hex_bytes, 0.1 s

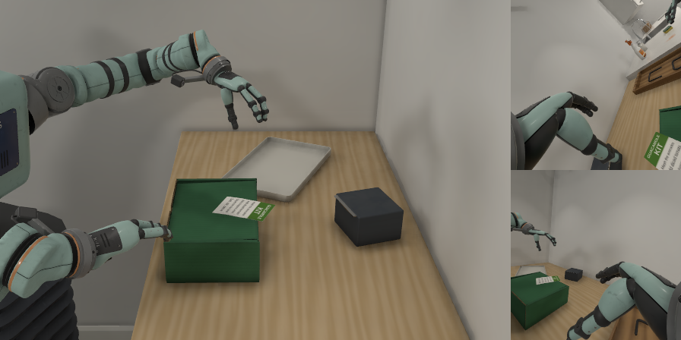R -181 524 834, 11 67 73, 91 -36 20, 81, tips 13 -11 103, 18 89 104, 3 90 105. L -16 490 1262, 32 90 -30, -65 44 62, 70, tips 12 2 105, 18 -81 106, 3 -80 105. Base. Camera 1627, 0 43 90, 100 0 0

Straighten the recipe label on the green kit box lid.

8008008008008008000008008008008008008008008008008047FB8287AD8187D54728007B380080084D80080084D800800800800
